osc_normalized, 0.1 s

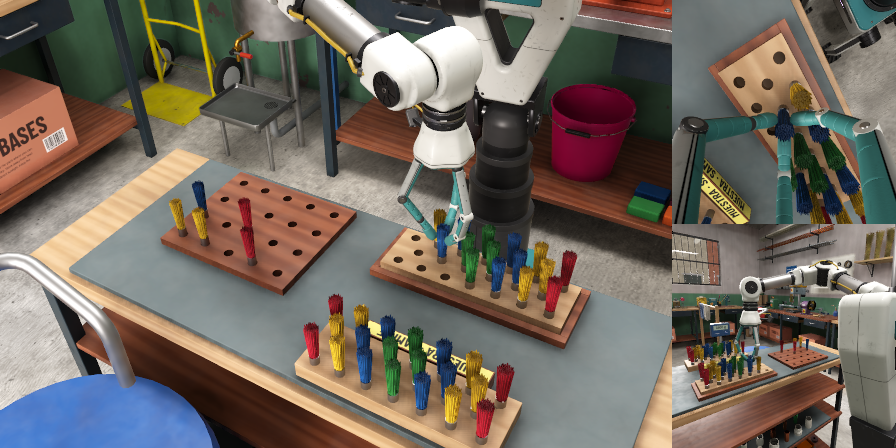R 505 48 946, -1 3 -100, -44 90 3, 17, tips 0 -15 198, 13 7 199, -13 8 198. Base. Camera 1304 336 1659, -66 -40 -63, -47 88 -6

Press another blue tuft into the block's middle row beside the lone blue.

[-0.003, 0.001, 0.016, 0.000, 0.000, 0.000, 0.78, 0.000, 0.000, 0.000, 0.000, 0.000, 0.000, -0.007, 0.004, 0.001, 0.000, 0.000, 0.000]
